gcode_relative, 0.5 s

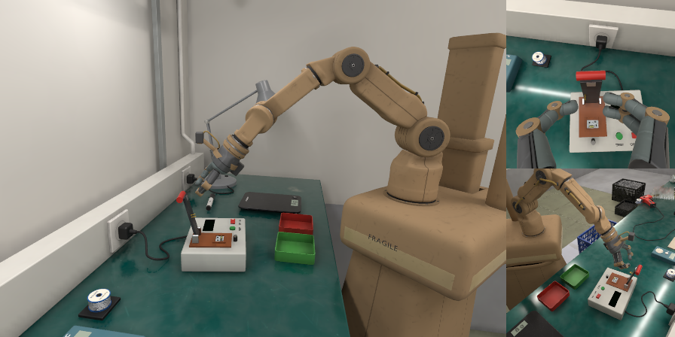R 469 -296 181, 52 -36 -78, -56 -83 1, 29, tips 0 -22 108, 10 21 109, -10 21 109. Camera 779 336 422, -58 -78 -25, -81 59 3

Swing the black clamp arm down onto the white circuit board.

G91 G1 X10.2 Y-6.9 Z10.9 A-0.6 B-2.2 C0.0 S28.9
